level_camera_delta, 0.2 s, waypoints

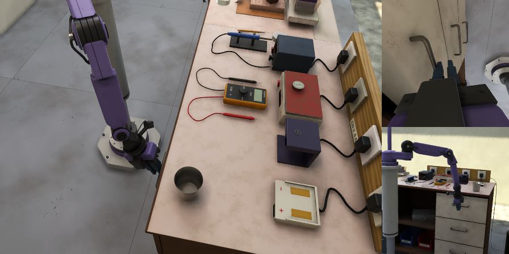R -79 823 428, 43 90 -8, -89 43 17, 14. Camera 1452, 3 80 59, 100 -4 0

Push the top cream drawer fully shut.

R504499499500500500501
